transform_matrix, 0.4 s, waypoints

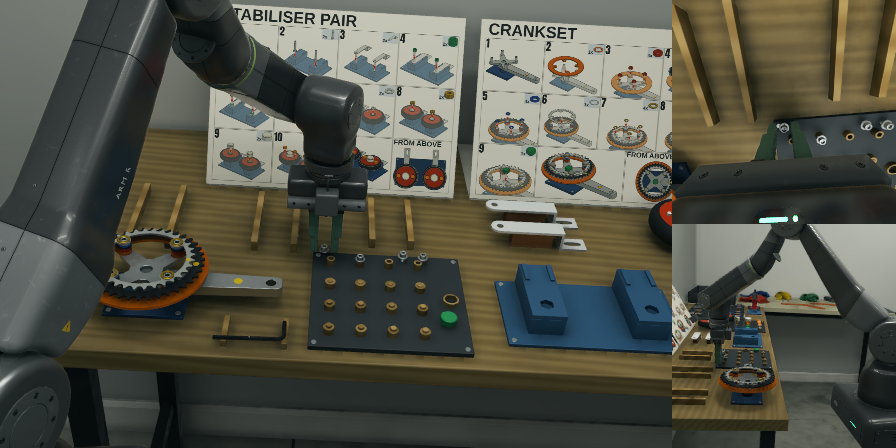R 524 -351 23, 1 0 -100, -11 -99 0, 19. Base. Camera -441 -231 737, 81 -11 -57, -10 -99 5
matrix: 0.993 -0.114 0.005 0.524 -0.114 -0.993 -0.002 -0.351 0.005 0.001 -1.000 0.023; gripper: 0.019
base: 0.000 0.000 0.000

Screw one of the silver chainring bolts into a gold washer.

matrix: 0.994 -0.114 0.002 0.524 -0.114 -0.994 -0.001 -0.350 0.002 0.001 -1.000 0.023; gripper: 0.000
